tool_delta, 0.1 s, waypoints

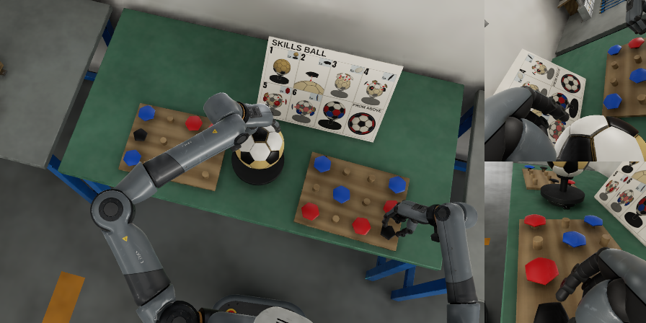R 472 1491 295, -28 90 -34, -67 8 74, 18, tips 16 23 124, 26 69 125, 6 44 75, -13 40 67. L 51 1285 533, 0 100 1, -93 0 -36, 61, tips 17 6 123, 28 -99 125, 6 -44 75, -13 -40 66. Base. Camera 2334, 0 95 33, 100 0 0

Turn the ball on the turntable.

R501503512501501500499t500501499i500500500m500500500r500500500 L501500516500500499499t500500500i500500500m500500500r500500500 B500500500
